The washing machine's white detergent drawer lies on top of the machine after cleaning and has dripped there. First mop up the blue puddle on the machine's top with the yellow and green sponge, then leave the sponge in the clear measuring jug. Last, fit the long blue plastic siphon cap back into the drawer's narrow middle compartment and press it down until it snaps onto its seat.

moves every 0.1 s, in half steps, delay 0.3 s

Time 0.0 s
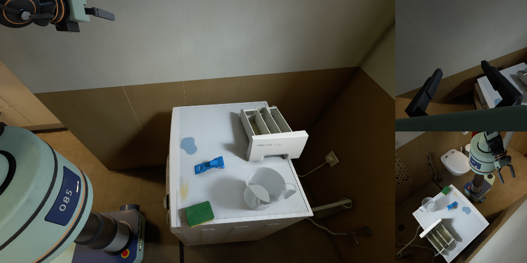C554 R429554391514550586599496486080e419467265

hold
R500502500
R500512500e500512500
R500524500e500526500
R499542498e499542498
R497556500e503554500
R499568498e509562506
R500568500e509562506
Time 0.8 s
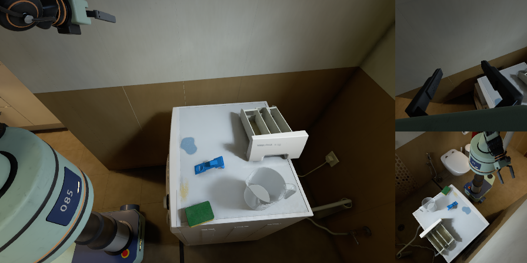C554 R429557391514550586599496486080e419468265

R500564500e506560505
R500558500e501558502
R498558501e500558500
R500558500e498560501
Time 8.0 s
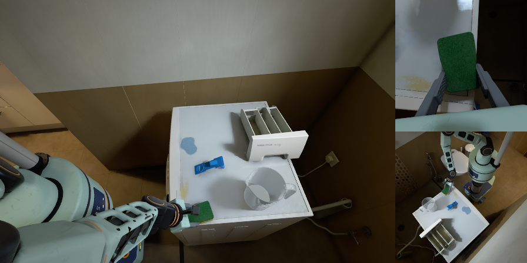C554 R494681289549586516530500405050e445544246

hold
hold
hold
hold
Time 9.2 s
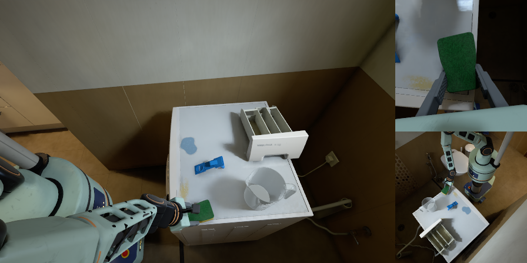C554 R494677290549586516530500405049e444541247

R470480643500488500500
R471490647500486500500
R469498648500486500500
R469502648500486500500e525504616
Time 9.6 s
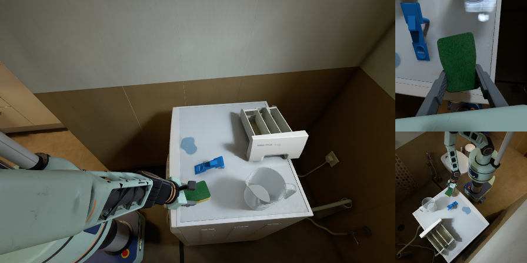C554 R491669306548586518535500406049e442532258

R469504648500486500500e522506619
R471506647500486500500e519510618
R471508647500486500500e516516615
R471512647500486500500e516522611
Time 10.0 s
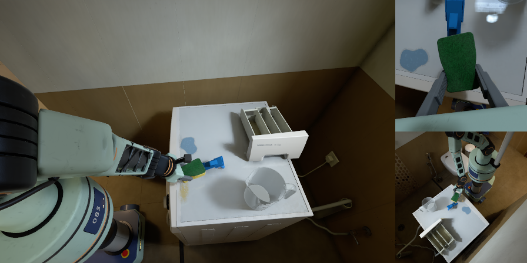C554 R487669328547586522542500409049e447532274

R469522646500486500500
R469528641500488500500
R472532623500488500500
R477528602
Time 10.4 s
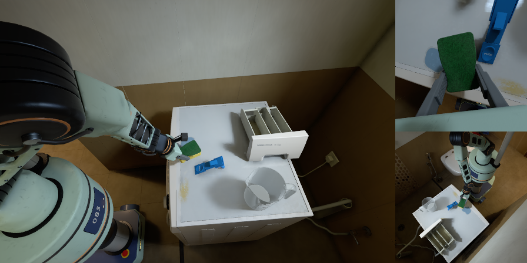C554 R483670350545586525548500412049e450534291

R485520566500494500500
hold
R496504515
hold
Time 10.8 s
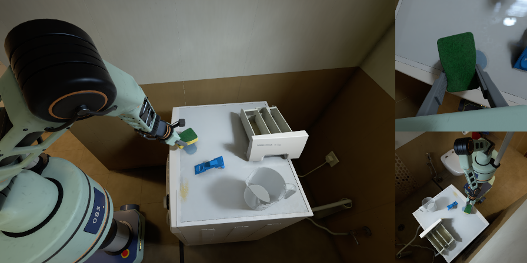C554 R480675369544586527553500415049e452539306

hold
hold
R500512500
R500526500
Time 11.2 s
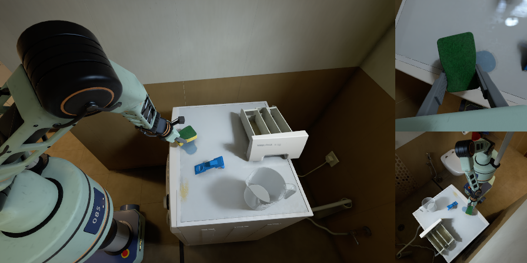C554 R479676372543586528554500416049e453541310

R500538500
R500540497
R504530492
R509518486
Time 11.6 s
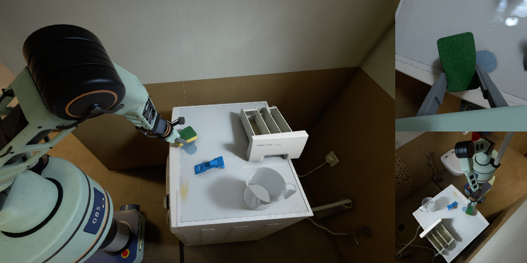C554 R479678372543586528554500416049e454543310

R511506482
R513502478
R513502478
R515500476
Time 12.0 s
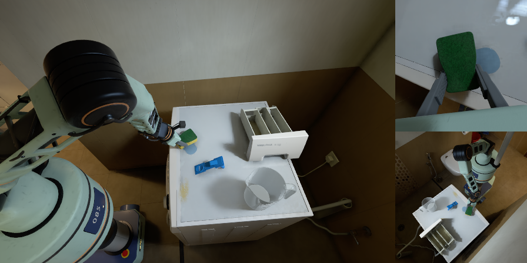C554 R480682371543586528554500416049e457548309

R515500476
R515500476
R515500476
R516500478
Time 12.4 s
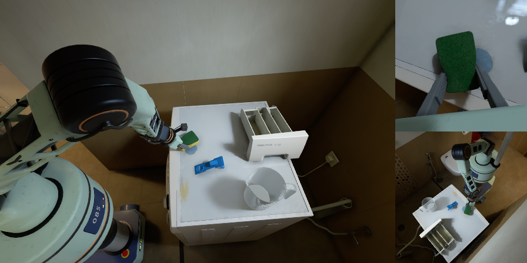C554 R482683368543586528554500416049e458548306

R515500476
R514498479
R511486482
R511474484
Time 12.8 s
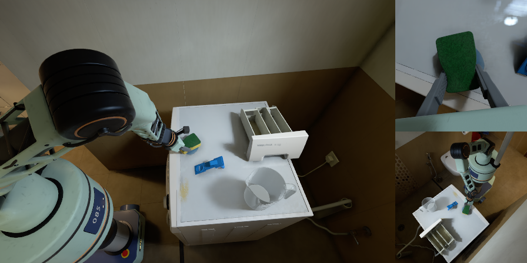C554 R484683364543586528554500416049e458547303

R515474476
R519486468
R518506471
R513522480
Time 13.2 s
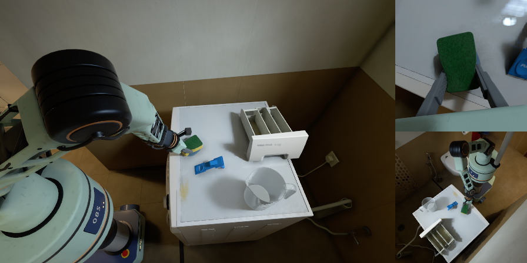C554 R486681361543586528554500416049e458546301

R502522496
R493516510
R488506517
R486502521
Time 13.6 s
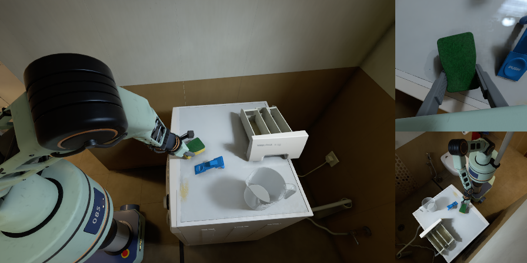C554 R488681357543586528554500416049e457545297

R484502522e498500524
R484500522e496500525
R484500522e496500525
R485496524
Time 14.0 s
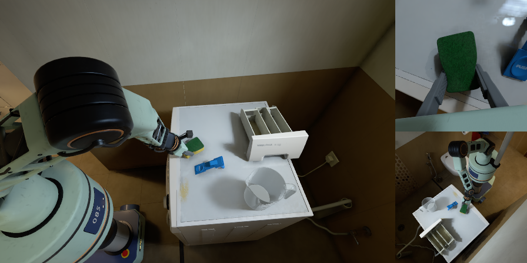C554 R487683360543586528554500416049e459547298

R490472517
R496444508
R511418492498500504500
R527404472496500508500
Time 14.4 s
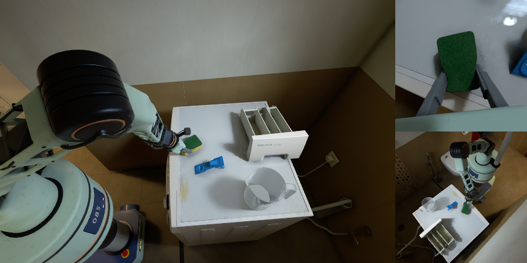C554 R485682363543586528554500416049e458547302

R544406455491500512500
R555412444489500516500
R555422444489500516500
R552432453492500513500
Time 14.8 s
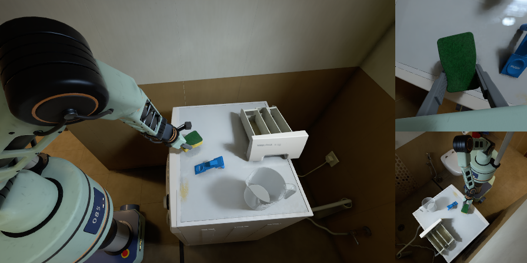C554 R486672361542587526554500416049e451538303

R539446468497500510500
R525462484
R511480492
hold
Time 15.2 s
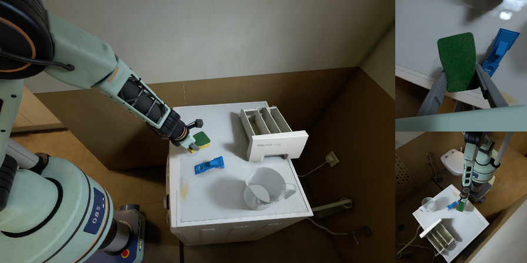C554 R494661353534591522554500416049e436524312

R499498498497500500500
hold
hold
hold
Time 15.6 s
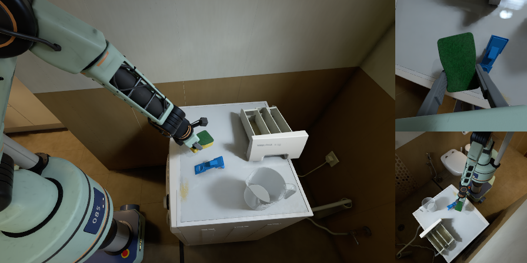C554 R496657352533592522554501416049e430522320

hold
R522484483496504491500
R546468465490506480500
R572448443485510466500
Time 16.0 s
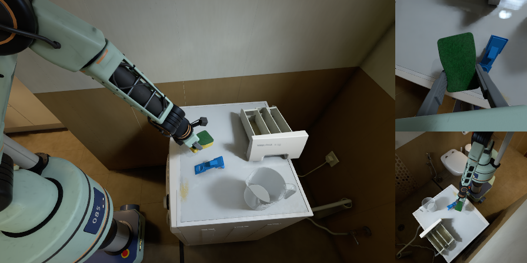C554 R496657352533592521554500416049e429522321

R587436430479512458500
R598426421476514455500
R600424417474514459500
R580438430478514474500
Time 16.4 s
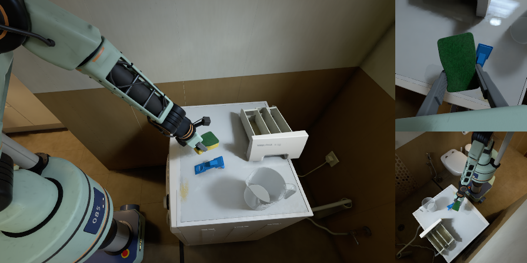C554 R503653347543589515551490415049e428521321

R559454448483510488500
R540470470489506498500
R528474481491504502500e446542638
R527472482491504504500e450550633
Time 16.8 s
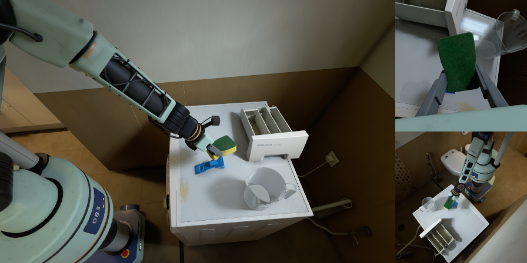C554 R516643335559581501541471414049e426519319

R524468482491506504500
R522470479490506507500
R524474475490508510500
R537472462487512520500e507570572
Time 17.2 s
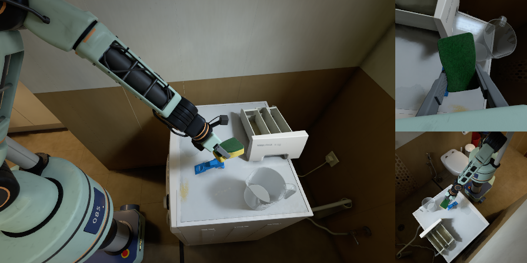C554 R521640331558581496540467414049e420523337

R552468449486516531500e535588566
R560468437486520541500
R564470432488522547500
R562474433493524550500
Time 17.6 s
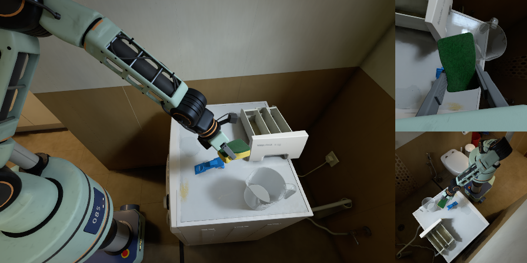C554 R525636327552585490538466414049e417531350

R561478434498524551500
R560482440506522551500
R557486442513522550500
R554494449519520548500
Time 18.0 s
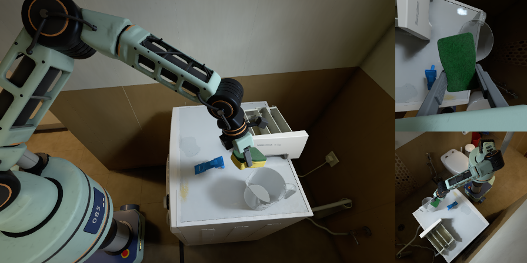C554 R535631318529594480537470412049e428545354

R552502453522518546500
R546508461521514542500
R536510468518510534500
R520508477514506522500
